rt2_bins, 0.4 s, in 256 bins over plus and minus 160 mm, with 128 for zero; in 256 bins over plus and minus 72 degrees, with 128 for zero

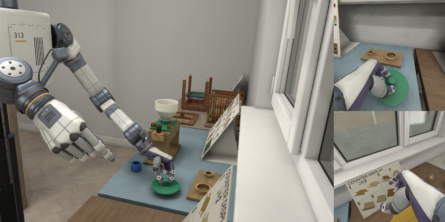R 568 -312 355, 50 50 -71, 71 -71 0, 40, tips 15 9 124, 15 85 125, 6 44 74, -10 40 66, -22 39 59. L 592 120 42, 29 -50 -81, -87 -50 0, 7, tips 15 -30 124, 17 -60 125, 6 -44 67, -10 -40 59, -21 -40 54. Base. Camera 818 -763 585, -25 93 -28, 96 27 5

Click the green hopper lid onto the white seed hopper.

0 128 128 128 128 128 128 150 128 128 128 128 128 128 128 128 128 128 128 128 128 128 128 119 156 193 128 128 138 255 128 128 128 128 129 127 128 128 125 128 127 126 128 127 126 128 128 128
